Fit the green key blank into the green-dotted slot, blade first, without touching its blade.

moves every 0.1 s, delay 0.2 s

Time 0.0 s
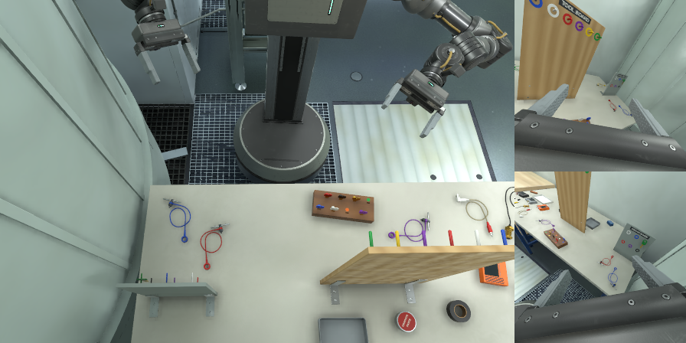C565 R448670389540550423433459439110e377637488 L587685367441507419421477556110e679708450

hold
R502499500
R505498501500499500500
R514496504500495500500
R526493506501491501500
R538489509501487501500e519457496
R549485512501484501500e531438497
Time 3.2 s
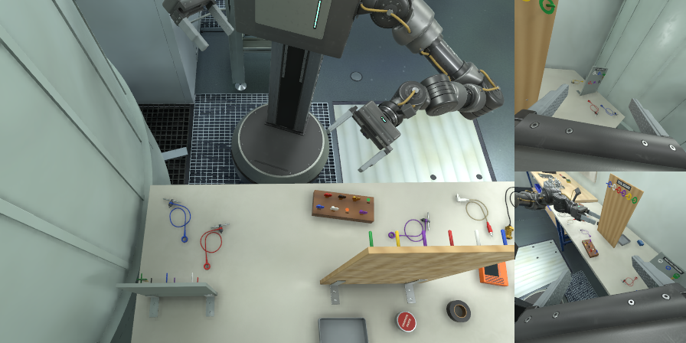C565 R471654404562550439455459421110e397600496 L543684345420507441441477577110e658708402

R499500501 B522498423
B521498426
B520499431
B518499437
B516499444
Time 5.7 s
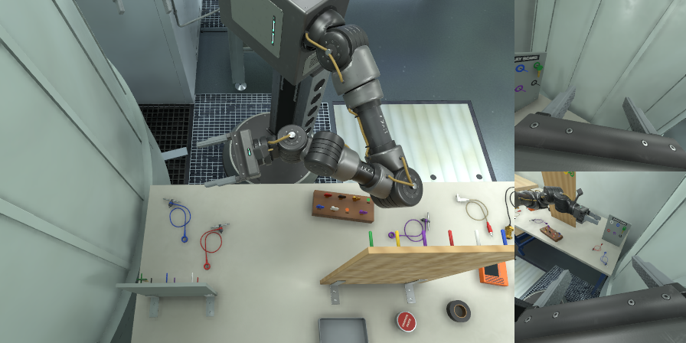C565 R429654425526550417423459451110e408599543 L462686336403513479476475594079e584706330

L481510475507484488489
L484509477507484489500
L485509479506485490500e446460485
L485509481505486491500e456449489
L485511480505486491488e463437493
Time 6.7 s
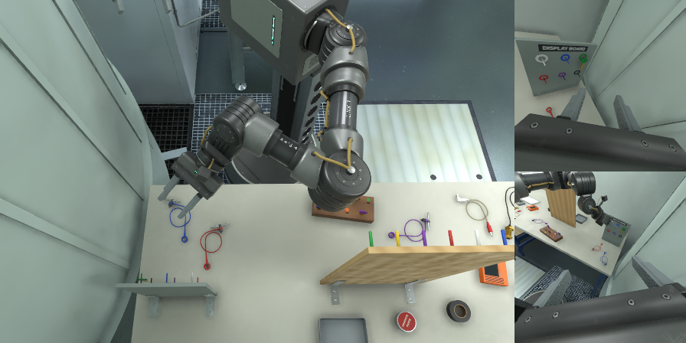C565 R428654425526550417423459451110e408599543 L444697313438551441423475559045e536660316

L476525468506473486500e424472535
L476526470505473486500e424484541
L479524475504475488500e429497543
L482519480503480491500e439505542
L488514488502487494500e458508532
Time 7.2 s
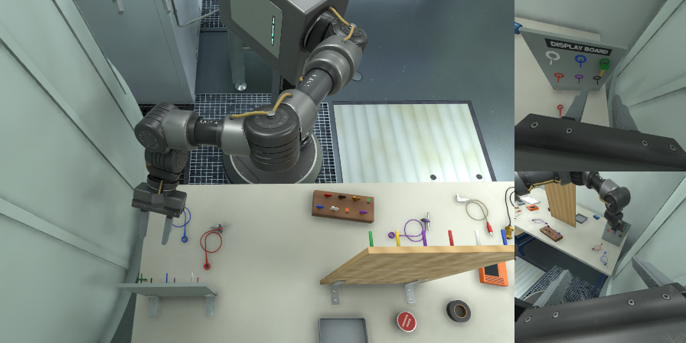C565 R428654425526550417423459451110e408599543 L434707298477566428403491522043e503642331

L493509495501493497500e475507520
L497506500e489504509
hold
hold
hold
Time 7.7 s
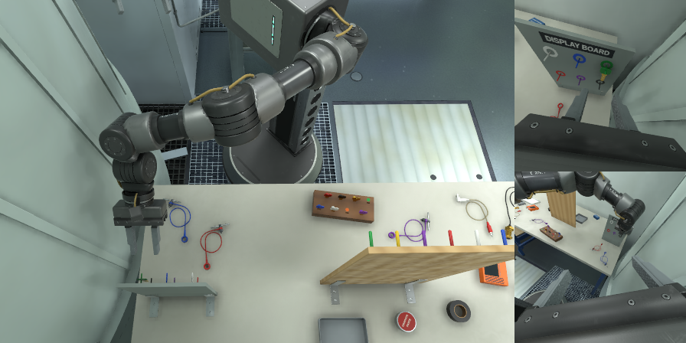C565 R428654425526550417423459451110e408599543 L428713291500569427400500500043e484644345

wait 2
L500501498500500500496
L500503495
L500505489
L499507482
L499508475
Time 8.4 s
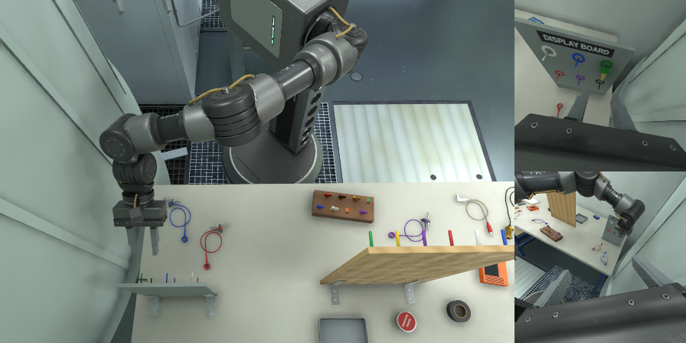C565 R428654425526550417423459451110e408599543 L428713291500569427400500500039e484645345

L499508471501500500500
L499505473
L500503478500500500500
L500501486
L500500493
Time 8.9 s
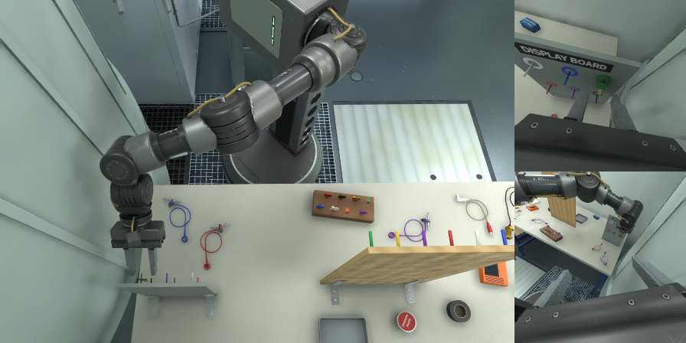C565 R428654425526550417423459451110e408599543 L427717279500570428400500500039e482651344

hold
hold
hold
hold
hold
L501499500500500500493
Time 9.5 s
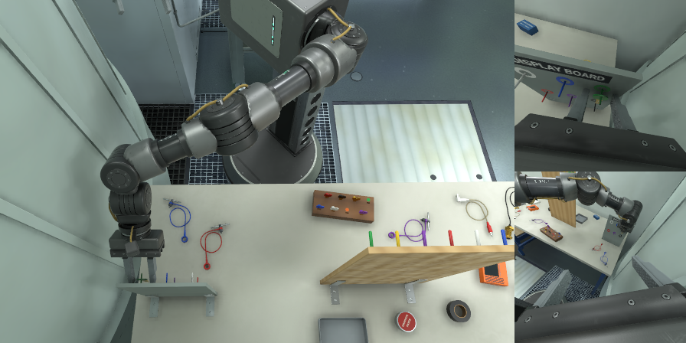C565 R428654425526550417423459451110e408599543 L427718275500569428400500500039e482653345

L501498500500500500460
L501499500
hold
hold
hold
L500499501
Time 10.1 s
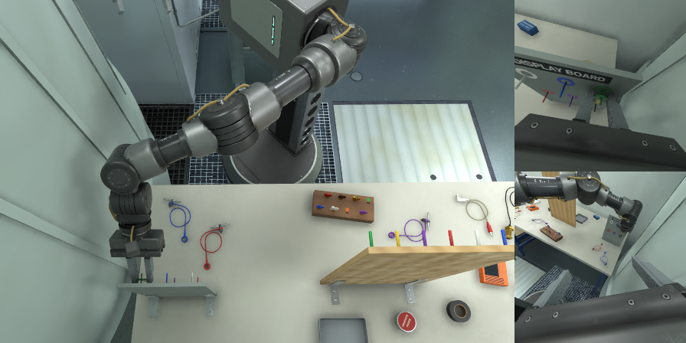C565 R428654425526550417423459451110e408599543 L428717275500569428400500500024e482653344

L500498502
L500497506
L500497511
L500497518
L500496523
L503497522
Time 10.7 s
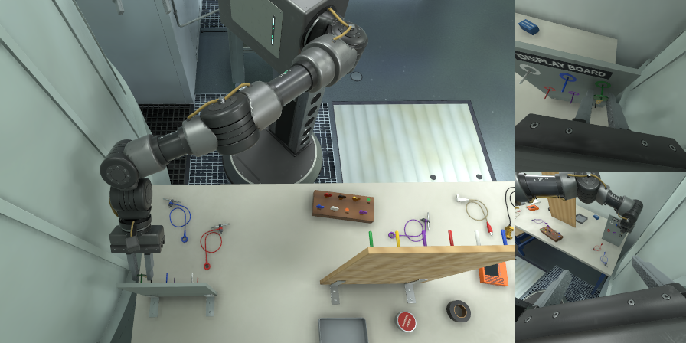C565 R428654425526550417423459451110e408599543 L428716278500569428400500500024e483651344

L506500519500501500500
L515505515501505500500
L526510514501508499500
L538514516502511499500e543487471
L545516519502513500500e550488470
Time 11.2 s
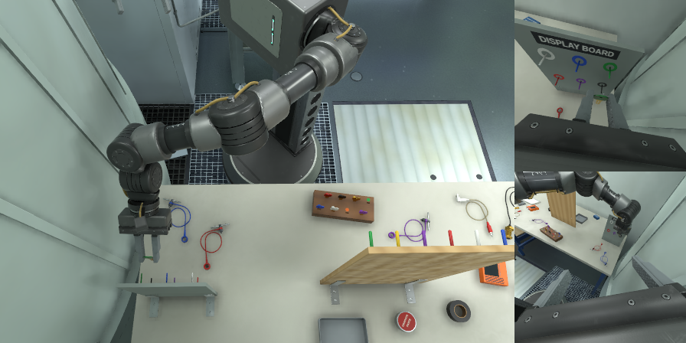C565 R428654425526550417423459451110e408599543 L432717288497569428400500504024e487646341

L548517522502514500500
L547517522501514500500
L541516519501512500500
L533513515501510500500
L522509509500507499500
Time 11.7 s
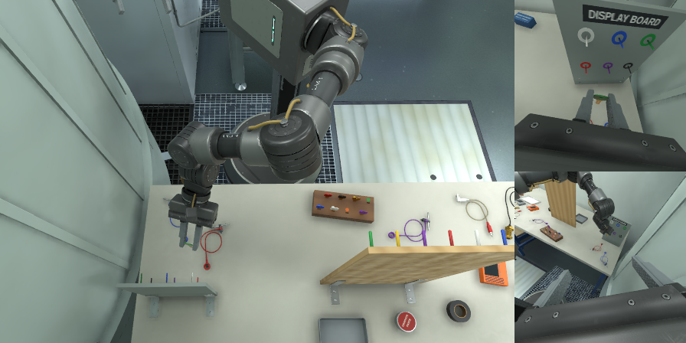C565 R428654425526550417423459451110e408599543 L454725298480570432404500528024e511642326

L511505505
L504502502500501500500
hold
hold
hold
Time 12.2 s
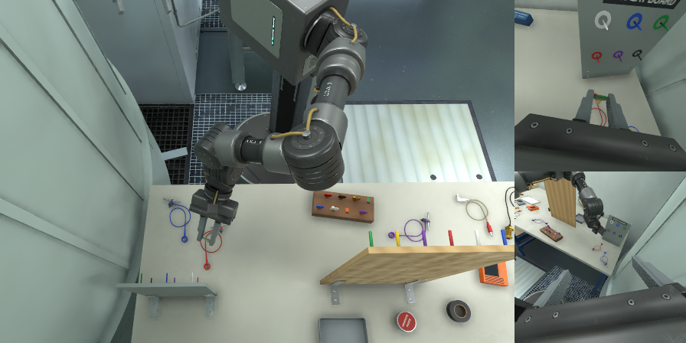C565 R428654425526550417423459451110e408599543 L462728301475570433406500535024e522644322

B499500501
B495500508
B486500522
L502499501 B475499539
R505498501 L505498501 B465498553
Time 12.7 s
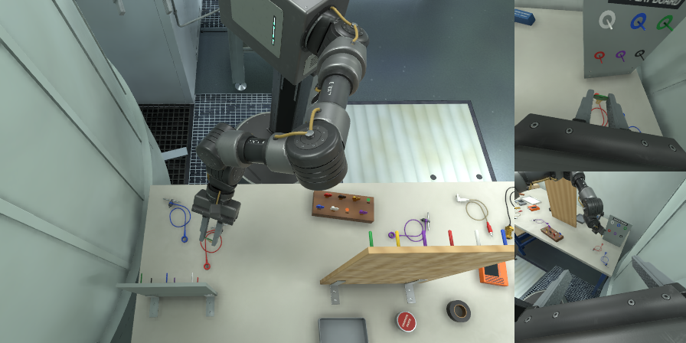C565 R429654425528550418424459450110e408599543 L465728301476571433406500534024e524644323

L507498501 B459498562
B454497568
R501500501 B452497572
B453497570
B457497564
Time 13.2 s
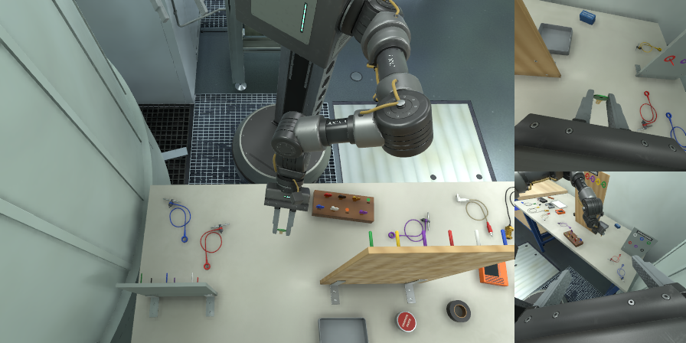C565 R457654421545550426436459435110e409599533 L519728309491570430401500513024e566644340

B463498556
B470498544
R497501499 B480499529
R496501499 L497501498 B490499513
R495501498 L495501498
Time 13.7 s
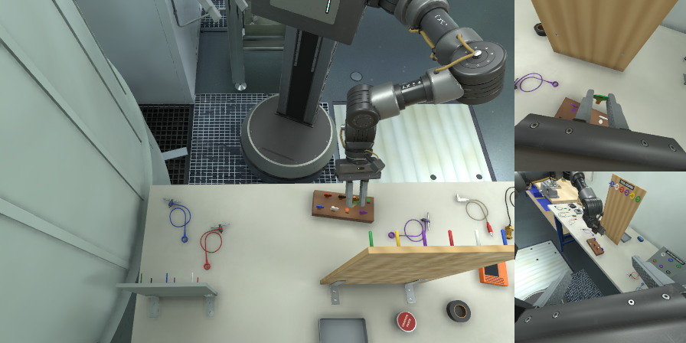C565 R483654424559550437452459423110e412599522 L567728327506570429400500492024e609644370

R496501498
hold
hold
hold
hold
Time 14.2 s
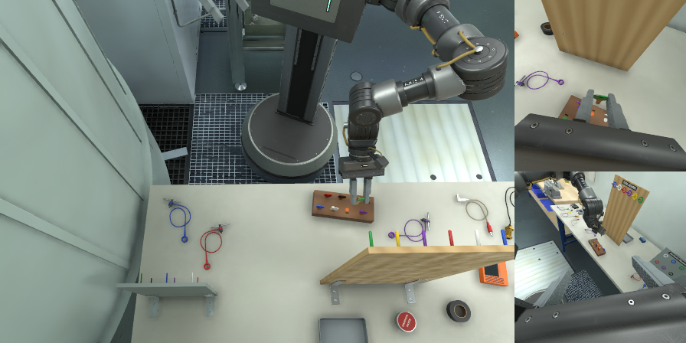C565 R482654424560550437452459422110e412599522 L567728328507570429400500491024e612644373

hold
hold
hold
hold
L502499503500501500500 B500500500
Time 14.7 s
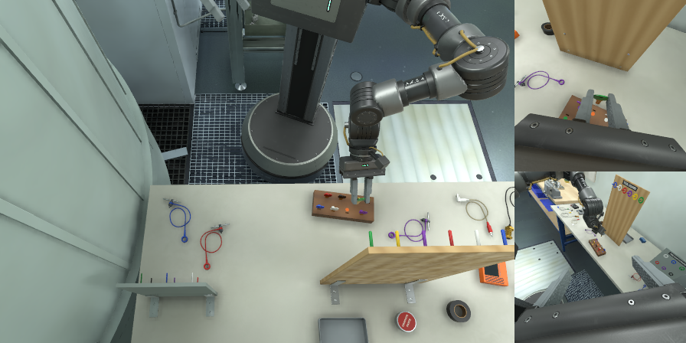C565 R483654425560550437452459422110e412599522 L568728328507570429400500491024e613644373

L503499506500502500500
L508500514500504500500
L513503522499507500500
L519510531499510500500
L522517536499512500500
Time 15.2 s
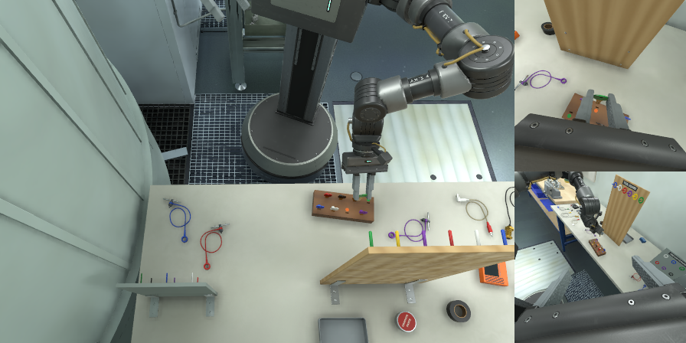C565 R483654425560550437452459422110e412599522 L570728332504570429400500495024e615644374

L521522534498511500500
L517524529498509500500
L510518518499506500500e520516505
L505510509e512510503
L501504504e506504503
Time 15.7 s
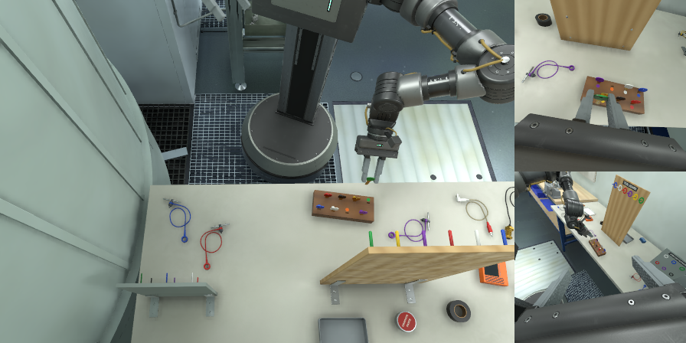C565 R483654425560550437452459422110e412599522 L580738348491568427401500513024e631652376

hold
hold
L500500500500500500500
hold
hold
L501500497
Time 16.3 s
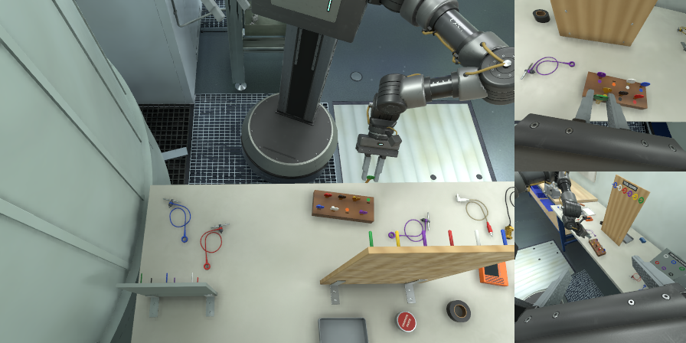C565 R483654425560550437452459422110e412599522 L581739350489568428401500514024e634655377

L502500494e516510507
L505502486e529520512
L507505479500500501500
L508511476
L507515477
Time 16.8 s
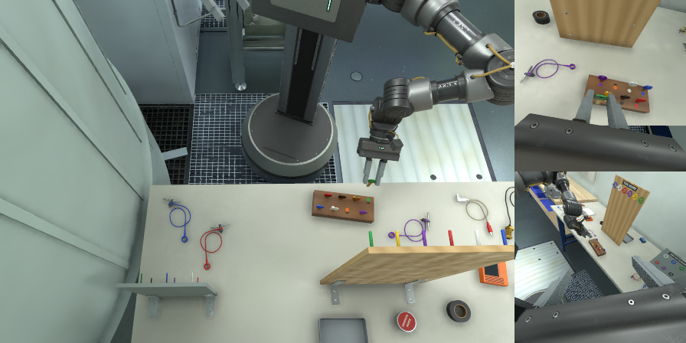C565 R483654425560550437452459422110e412599521 L582740346490568428401500514024e640659379

L505518484
L502517492
L501512498
L500507500
hold
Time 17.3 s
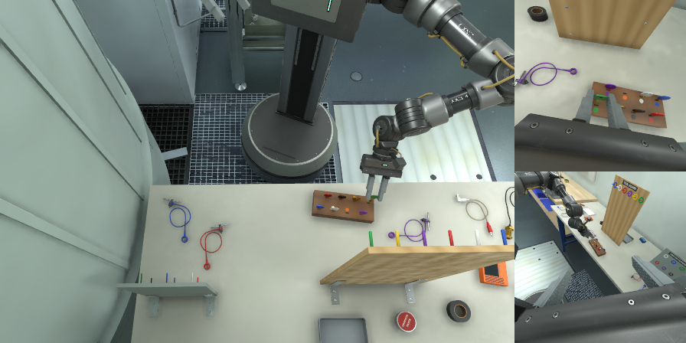C565 R483654425560550437452459422110e412599522 L584747338489568428401499514024e650668385

L500501501
hold
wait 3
L500501501
L500502501499499500500
L500502501
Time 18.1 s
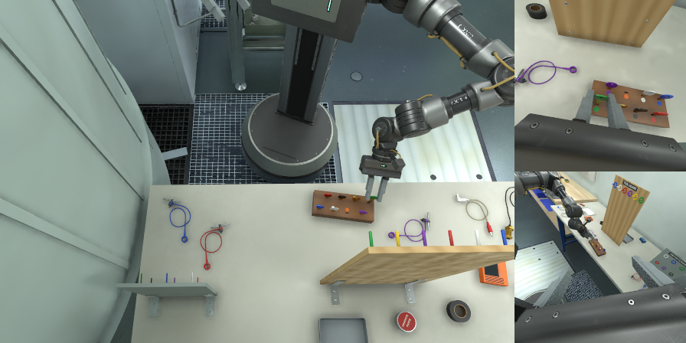C565 R483654425560550437452459422110e412599522 L584749338489568428401499514024e651669385

L499502500500500500500
L499502500
L500503500
L500503501
L500504501
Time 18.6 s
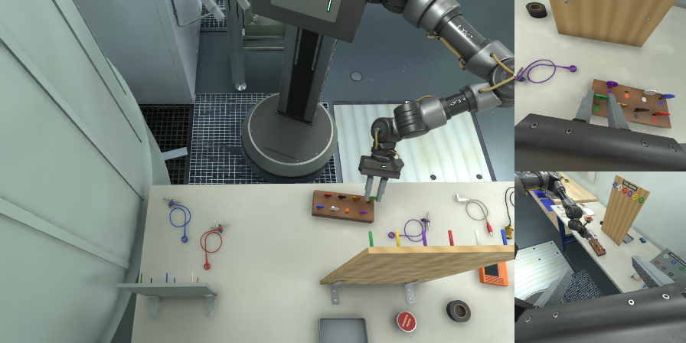C565 R483654425560550437452459422110e412599522 L584750338489568427401499514024e650670385

L500505501
L500506500
L500505500
L500505500
L500505500
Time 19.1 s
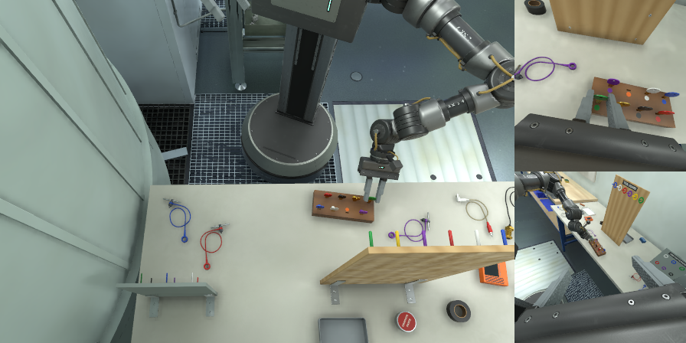C565 R483654425560550437452459422110e412599522 L584753338489568427401499514024e650672385

L500505500
L500505500
L500504500
L500503500
L500502500
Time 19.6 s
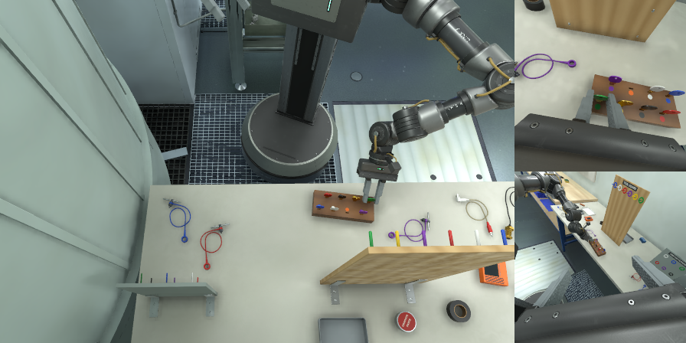C565 R483654425560550437452459422110e412599522 L584756338489568427401499514024e650673385

hold
hold
L500500500500500500510
L500500500500500500509
hold
hold
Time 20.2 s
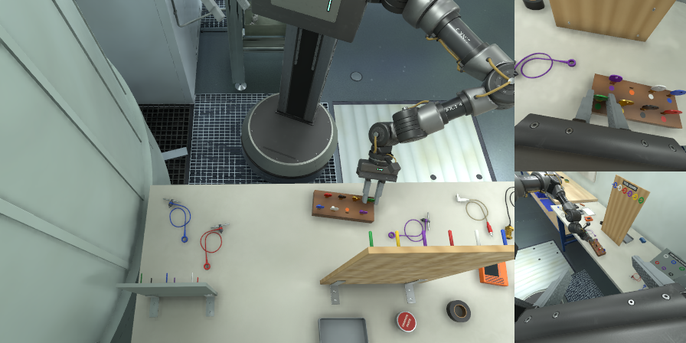C565 R483654425560550437452459422110e412599522 L584756338489568427401499514026e650674385

hold
L500498501
L500495502
L501488503e500490499
L501481505
L501475508
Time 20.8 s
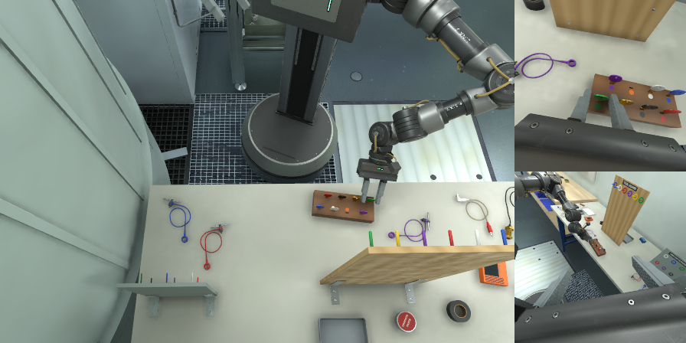C565 R483654425560550437452459422110e412599522 L584756338489568427401499514033e651674385

L501471511500500500537
L502469515
L502468518
L502470518
L502475516
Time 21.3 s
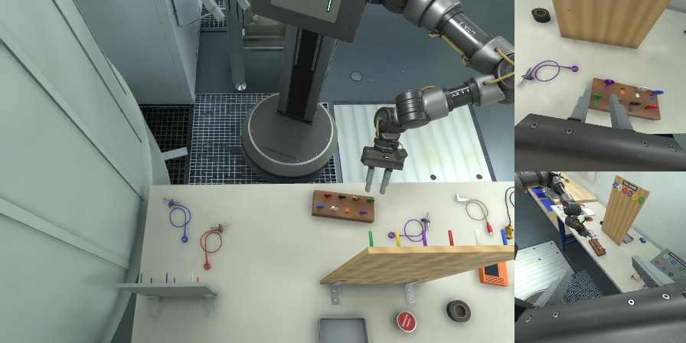C565 R483654425560550437452459422110e412599522 L585743343489568427401499514038e651665385

L502483511
L502491505e490484496
Le495492498
L501499500
hold
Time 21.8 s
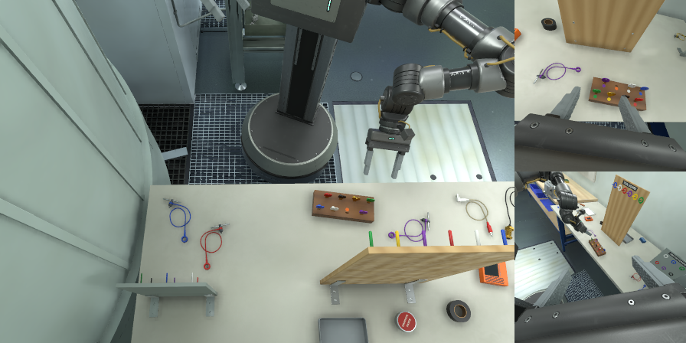C565 R483654425560550437452459422110e412599522 L586732350489568427401499514070e645655383

hold
hold
hold
hold
hold
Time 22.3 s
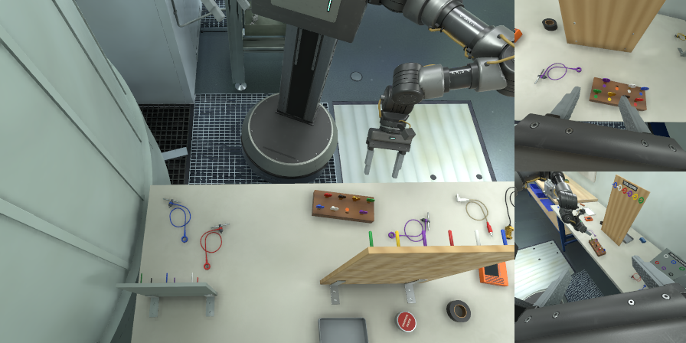C565 R483654425560550437452459422110e412599522 L586732350489568427401499514070e645654383

hold
hold
hold
hold
hold
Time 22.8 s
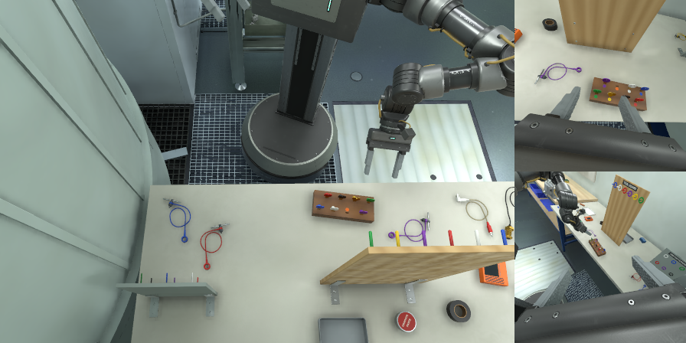C565 R483654425560550437452459422110e412599522 L586732350489568427401499514070e645654383

done
